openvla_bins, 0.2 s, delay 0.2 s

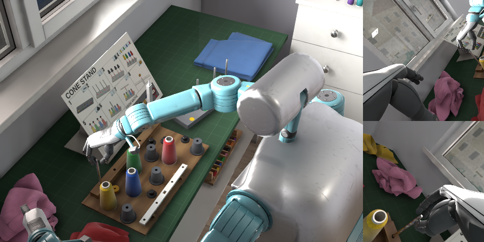R -265 124 1539, -20 71 68, -98 -16 -12, 12, tips 15 33 124, 24 59 126, 6 61 125. L -351 278 1214, -19 46 87, 52 79 -31, 96, tips 15 12 123, 21 -106 124, 4 -106 125. Base. Camera 2034, 0 -73 -69

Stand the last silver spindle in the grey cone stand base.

128 128 128 128 128 128 2 128 130 128 128 127 128 128 126 128 128 128 128 128 128 128 255 128 128 128 128 128 128 128 128 128 128 128 128
